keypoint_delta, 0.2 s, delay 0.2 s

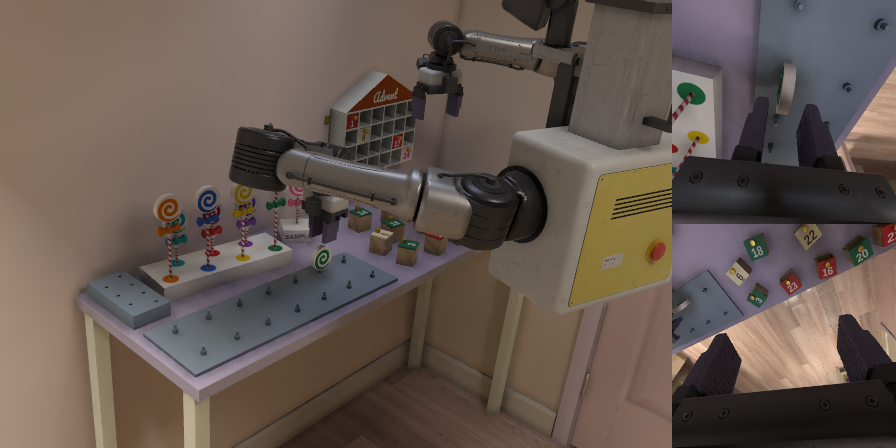R 270 416 1624, 0 100 0, 87 0 50, 94. L 18 656 1409, 0 100 0, 72 0 -69, 30. Base. Camera 764, 3 41 91, 100 -7 0

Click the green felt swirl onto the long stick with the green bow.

R500500500 L500506499500500500501500500 B500500500
